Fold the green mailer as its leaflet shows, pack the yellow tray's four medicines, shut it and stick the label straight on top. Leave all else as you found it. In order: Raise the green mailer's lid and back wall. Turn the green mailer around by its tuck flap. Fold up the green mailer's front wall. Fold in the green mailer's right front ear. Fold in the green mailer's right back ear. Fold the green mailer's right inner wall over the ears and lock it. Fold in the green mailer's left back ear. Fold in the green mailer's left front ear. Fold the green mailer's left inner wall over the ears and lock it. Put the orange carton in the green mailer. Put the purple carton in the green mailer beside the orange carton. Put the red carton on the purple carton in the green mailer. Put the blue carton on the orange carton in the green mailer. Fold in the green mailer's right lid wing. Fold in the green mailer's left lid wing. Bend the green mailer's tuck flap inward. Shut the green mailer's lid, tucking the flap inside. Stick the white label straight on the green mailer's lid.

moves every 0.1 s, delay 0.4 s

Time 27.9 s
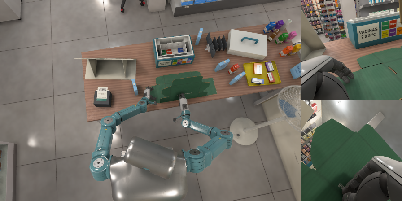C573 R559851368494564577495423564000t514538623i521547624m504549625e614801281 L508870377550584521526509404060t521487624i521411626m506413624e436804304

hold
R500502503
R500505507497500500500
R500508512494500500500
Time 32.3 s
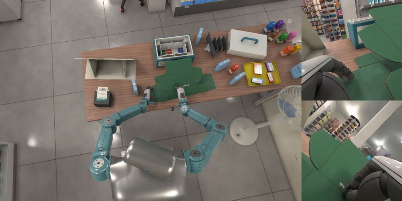C573 R557860384496580560493440579000t512546622i521545624m504551625e607802292 L508870377550584522526510404062t523488624i521411626m506410624e437805304

hold
hold
hold
hold
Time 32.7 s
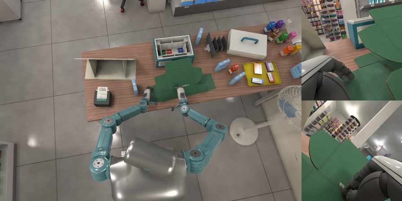C573 R557860384496580560493440579000t512546622i521545624m504551625e607802292 L508870377550584522526510404062t523488624i521411626m506410624e437805304

hold
hold
hold
hold
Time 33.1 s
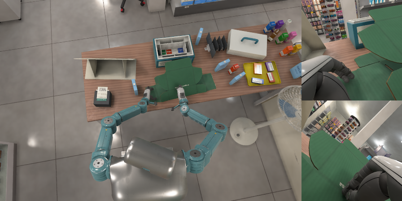C573 R557860384496580560493440579000t512545622i521545624m504551625e607802292 L508870377550584522526510404062t523488624i521411626m506410624e437804304

hold
Rt504499501
Rt503497501i500501500m500497499
hold
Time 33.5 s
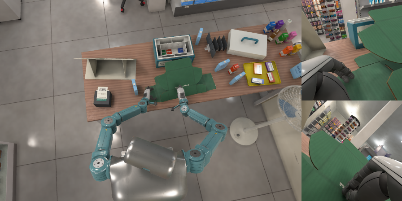C573 R557860384496580560493440579000t512545622i521546624m504551625e607802292 L508870377550584522526510404062t523488624i521411626m506411624e437804304

Rt503500500i500499500m500496499
R500511500498500501500
hold
Rt504500501i499499500m501495499
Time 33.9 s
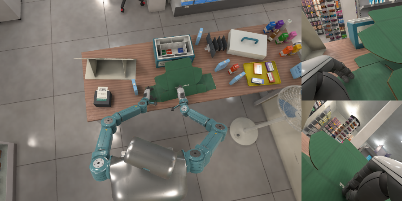C573 R557860384496580560493440579000t512545622i521546624m504552626e607802292 L508870377550584522526510404062t523488624i521411626m506411624e437804304

hold
hold
Rt504500500
hold
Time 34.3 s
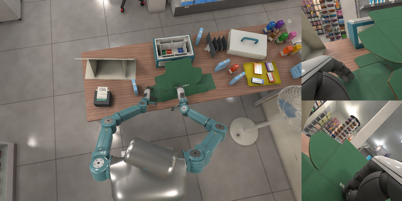C573 R557860384496580560494440579000t512545622i522546624m503552626e606802292 L508870377550584522526510404062t523488624i521411626m506411624e437804304

hold
Rt504499501
R500509499t503497501i501501501m501496499
R501505494499500501500i501502501
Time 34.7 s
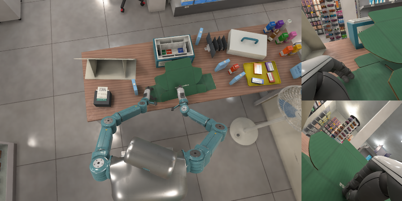C573 R557860384496580560494440579000t511545622i521546624m503552626e606802292 L508870377550584522526510404062t523488624i521411626m506411624e437804304

R502499489501500501500
R502491484504500501500t502497500
R503484481507500501500i501503501m500498498e514493488
R504485477510500501500
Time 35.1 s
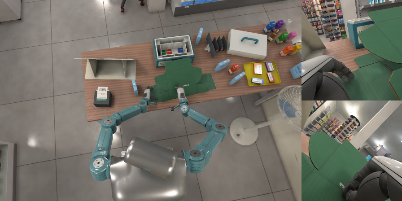C573 R557860384496580560494440580000t511545622i521546624m504552627e607802292 L508870377550584522526510404062t523488624i521411626m506411624e437804304

R505488475513500501500
R505493472515500501500
R505498471517500502500
R505502471517500502500
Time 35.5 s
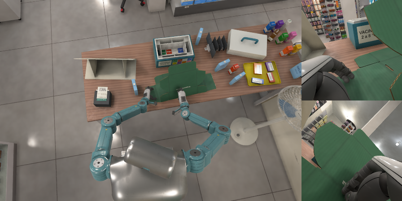C573 R558855376495575566494434575000t512542622i522547625m504551626e611800288 L508870377550584522526509404062t523489624i521411626m506411624e437804304

R505504469516500501500m500498499
R505500463511499501500
R506496458507499501500e510496484
R508491455504500501500e513490484
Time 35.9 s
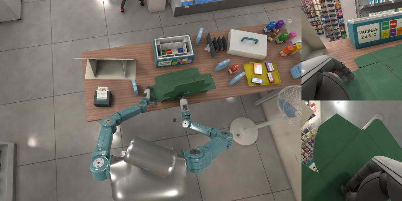C573 R560851364494558581496418558000t512542622i522548625m504551626e615802280 L508870377550584522526509404062t523489624i521411626m506411624e437804304

R508490457502501500500i500501500
R507491465501500500500
R504494475501500500500
R502497488
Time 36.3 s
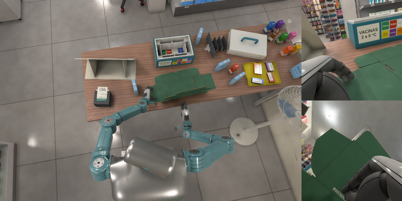C573 R562849347493545589496411545000t512542622i522548625m504551625e617804273 L508870377550584522526509404062t523489624i521411626m506411624e437804304

hold
Ri501503501
hold
hold
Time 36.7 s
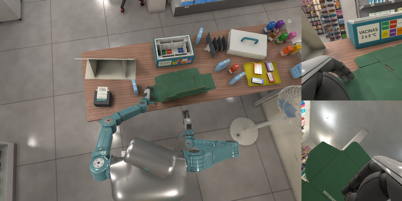C573 R564845333493543590497410543000t512541622i522546624m504551625e621800266 L508870377550584522526509404062t523489624i521411626m506411624e437804304

hold
R500502502
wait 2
R496504506500499500500 L500516496497502501500
R492506511499498500500 L501516494497503501500
R489509516499497500500 L501517493497504501500
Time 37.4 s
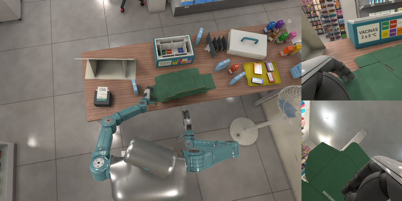C573 R564845333493543590497410543000t512541622i522547625m504551625e621799266 L508870377550584522526509404062t523489624i521411626m506411624e437804304

R486511519499497500500 L501517492497505500500
R485511521499497500500 L502517491497505500500
R485511521499497500500 L503517491497505500500
R488510518499497500500 L501517492497504501500
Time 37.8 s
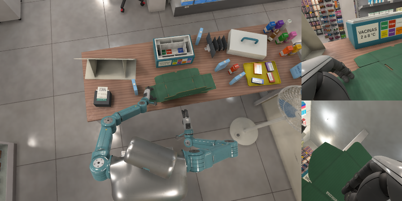C573 R562846336491543590496410543000t512541622i522547625m504551625e620801267 L508870377550584521525510404062t523488624i521411626m506410623e436804304

R491507513499497500500 L501517492497504501500
R495504507
hold
hold
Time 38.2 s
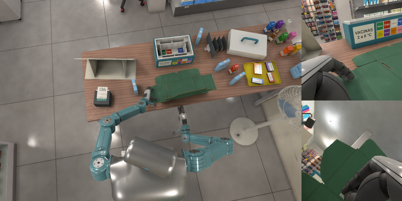C573 R555851344487544589494410544000t512541622i522547625m504551625e616805271 L509870376551584519520510402063t524487624i521411626m506408624e435804304

hold
Ri500502500
hold
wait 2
R499501509
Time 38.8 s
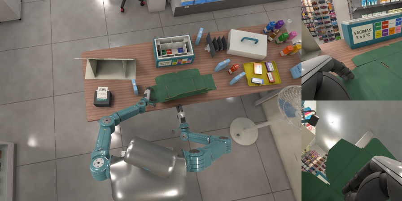C573 R553852346486545588493410544000t512541622i522547624m504551625e614807273 L509870375551584518518510402062t524486624i521411626m506406624e434804304

R497501517499501500500
R494500526e493502514
R493500531497500500500 L501517494
R493498533493500499500
R493496531489500498500
R494497530486500497500
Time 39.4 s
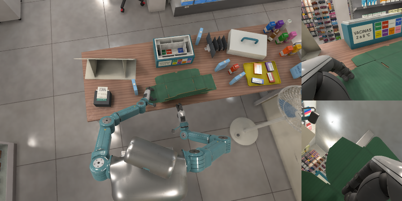C573 R553852349486545588493411544000t512541622i522546624m504551625e613807274 L509870375551584518518510402062t524486624i521411626m506406624e434804304

R494500530485500497500
R494503529484500498500i501503501 L501518494
R494506528484500498500
R494509526486500498500
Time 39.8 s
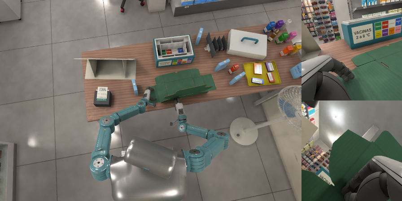C573 R550851362487553584492415552000t512541622i522546624m504550625e611807280 L509870375551584518518510402062t524486624i521411626m506406624e434804304

R495511523488500498500
R496512518491500499500
R498512513494500499500
R499512509 L501519494
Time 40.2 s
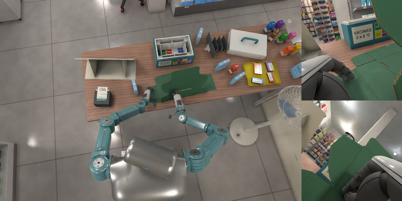C573 R548853373489571570489429570000t512541622i522547624m504550625e609803287 L509870375551584518518510402062t525486624i521411626m506406624e434804304

R499512506498500500500
R500514506e493502505
R499516507t503514495i499494497m501495498 L501519495
R499519508t505527487i498485491m501490495
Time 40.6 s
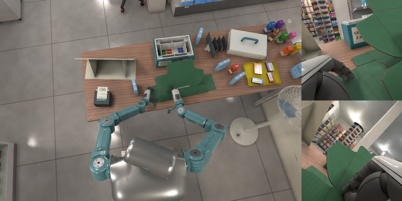C573 R546857380491579560488439579000t512541622i522547625m504550625e606803292 L509870375551584518518510402062t525486624i521411626m506406624e434804304

R499521507498500499500t507533482i497480487m501487493
R500522505
R502523504497500499500
Rt508528484i498480489m501485494
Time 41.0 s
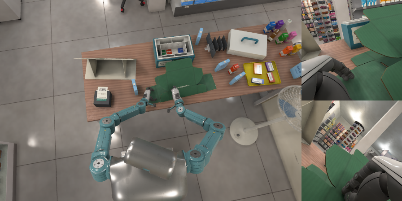C573 R546858382491580560488440579000t512542622i522546624m504550624e604802294 L509870375551584518518511402062t525485624i521411626m506405624e434804304

R501521503m500484494
hold
hold
Rt507521489i499485492m501488496
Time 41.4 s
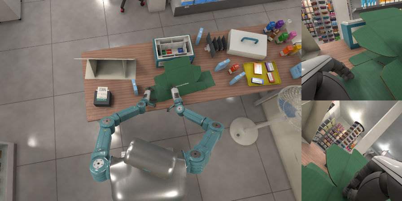C573 R545859384491579560488439578000t512548620i520544622m505552624e602803295 L509870375552584518518511402062t525485624i521411626m506405624e435804304

Rt506514492i500490495m500490497
Rt505507496i501495498m499493499
Rt505500499i503500500m498496500
Rt505494501i504505502m500499502
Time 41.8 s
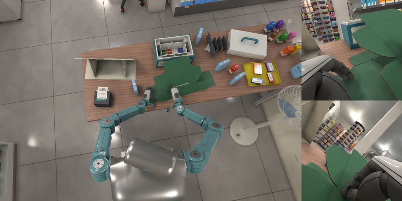C573 R545860384491579560488439578000t512548620i521543623m504551624e602804295 L509870375552584518517511402062t525485624i521411626m506405624e434805304

Rt503495501i502505502
Rt503501500i501502501m500499501
Rt503501501m500498501
Rt503502500i500501500
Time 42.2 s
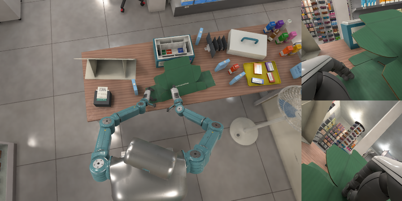C573 R545860384491579560488439579000t512545620i522543623m503550624e602804295 L509870375552584518517511402062t525486624i521411626m506405624e434805304

Rt504503500i499500500m501497500
Rt504504500i499499500
Rt503501501i499500500
Rt503500501i500501500m500497500
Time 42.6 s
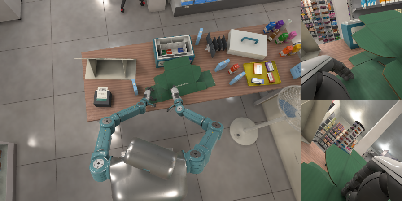C573 R545860384491580560488439579000t512544621i522544623m503550624e602804295 L509870375552584518517511402062t525486624i521411626m506405624e434805304

hold
hold
hold
Rt504500501i499499500m501496500
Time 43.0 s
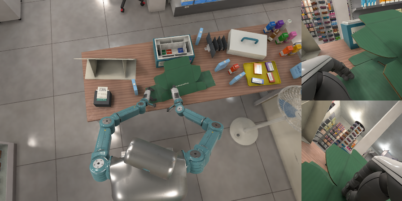C573 R545860384491580560488440579000t512545621i522545624m504550625e602804295 L509870375552584518517511402062t525486624i521411626m506405624e434805304

hold
hold
Rm501496499
hold
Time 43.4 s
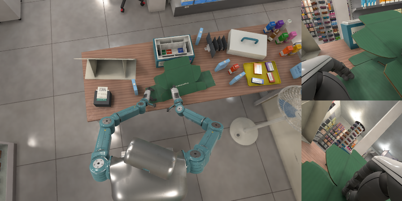C573 R545860384491580560488440579000t512545621i522545624m503550625e602804295 L509870375552584518517511402062t525486624i521411626m506405624e434805304

hold
hold
hold
hold
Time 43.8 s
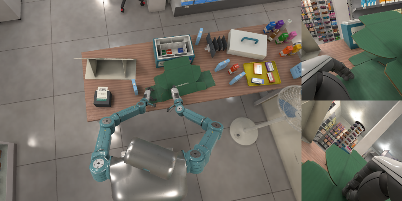C573 R545860384492580560487440579000t512546622i521545624m504551625e602804295 L509870375552584518517511402062t525486624i521411626m506405624e434805304

hold
hold
hold
hold
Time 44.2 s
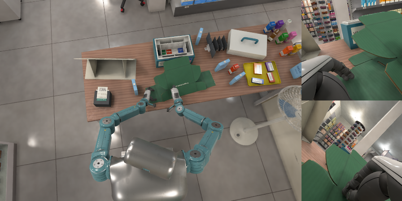C573 R545861384492580560487440579000t512546622i521545624m504551625e602804295 L509870375552584518517511402062t525486624i521411626m506405624e434804304

hold
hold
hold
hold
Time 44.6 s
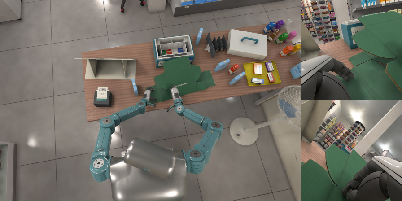C573 R545861384492580560487440579000t512546622i521545624m504551625e602804295 L509870375552584518517511402062t525486624i521411626m506405624e434804304

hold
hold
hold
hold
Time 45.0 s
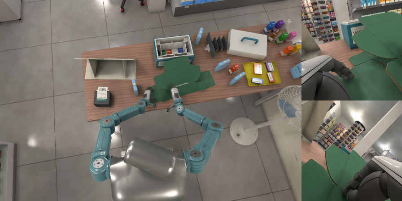C573 R545861384492580560487440579000t512546622i521545624m504551625e602804295 L509870375552584518517511402062t525486624i521411626m506405624e434804304

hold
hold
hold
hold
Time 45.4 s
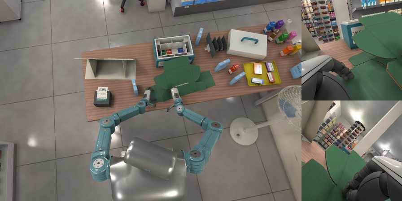C573 R545861384492580560487440579000t512546622i521545624m504551625e602804295 L509870375552584518517510402063t525486624i521411626m506405624e434804304

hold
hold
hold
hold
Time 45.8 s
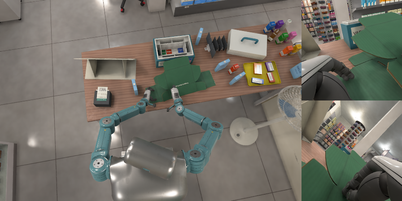C573 R545861384492580560487440579000t512546622i521545624m504551625e602804295 L509870375552584518517510402063t525486624i521411626m506405624e434804304

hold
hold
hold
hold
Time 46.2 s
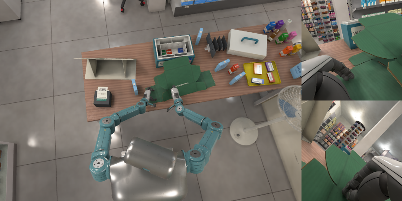C573 R545861384492580560487440579000t512546622i521546624m504552625e601804295 L509870375552584518517510402063t525486624i521411626m506405624e434804304

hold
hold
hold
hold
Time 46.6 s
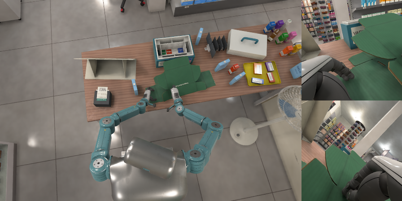C573 R545861384492580560487440579000t512546622i521546624m504552625e601804295 L509870375552584518517510402063t525486624i521411626m506405624e434804304

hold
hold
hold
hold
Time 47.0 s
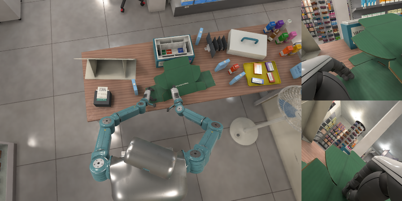C573 R545861384492580559487440579000t512546622i521546624m504552625e601804295 L509870375552584518517510402063t525486624i521411626m506405624e434804304

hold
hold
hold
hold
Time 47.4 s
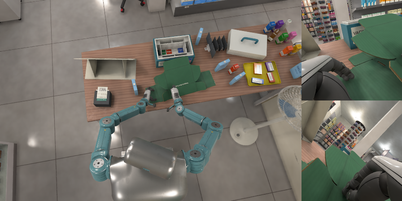C573 R545861384492580559487440579000t512546622i521546624m504552625e601804295 L509870375552584518517510402063t525486624i521411626m506405624e434804304

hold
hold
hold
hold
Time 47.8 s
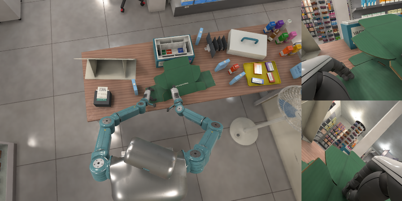C573 R545861384492580559487440579000t512546622i521546624m504552625e601804295 L509870375552584518517510402063t525486624i521411626m506405624e434804304

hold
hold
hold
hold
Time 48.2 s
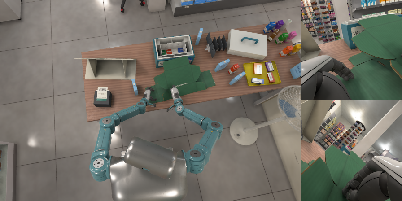C573 R545861384492580559487440579000t512546622i521546624m504552625e601804295 L509870375552584518517510402063t525486624i521411626m506405624e434804304

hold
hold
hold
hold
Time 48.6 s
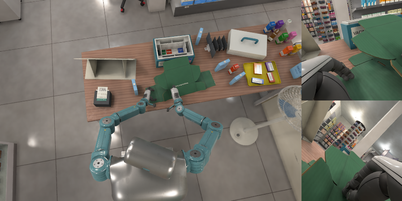C573 R545862384491580559487440579000t512546622i521546624m504552625e601804295 L509870375552584518517510402063t525486624i521411626m506405624e434804304

Ri499500500m500496499
hold
Ri500498499m500494498
Ri500498499
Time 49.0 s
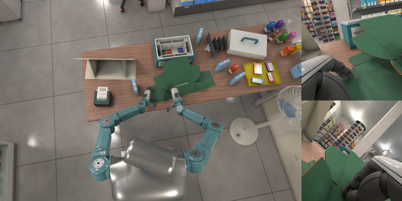C573 R545862384491580559487440579000t512546622i521546624m504552626e601804295 L509870375552584518517510402063t525486624i521411626m506405624e434804304

hold
hold
hold
hold
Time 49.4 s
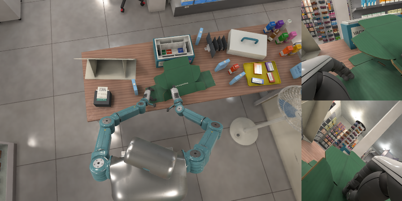C573 R545862384491580559487440579000t511546622i521546624m503552626e601804295 L509870375552584518517510402063t525486624i521411626m506406624e434804304

hold
hold
hold
hold
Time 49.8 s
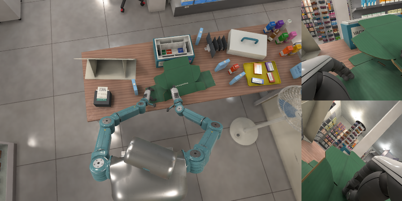C573 R545862384491580559487440579000t511546622i521546624m503552626e601804295 L509870375552584518517510402063t525486624i521411626m506406624e434804304

hold
hold
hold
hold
